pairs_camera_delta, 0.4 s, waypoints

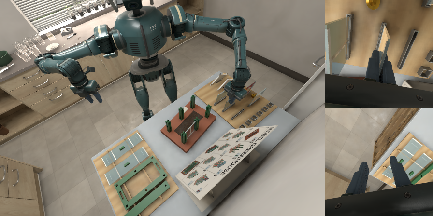R -341 -39 760, 14 58 81, 99 -1 -17, 40. L 415 -41 901, 13 57 81, 56 63 -54, 3. Base. Camera 1641, -13 -57 -81

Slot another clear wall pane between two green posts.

R: position x=+0 y=+0 z=+0 rotation rx=+0.0 ry=-0.5 rz=-0.2 | L: position x=-1 y=-5 z=-6 rotation rx=+0.4 ry=+0.0 rz=-0.1 grip=-3 | base forward=+0 left=+0 turn_left=+0.0
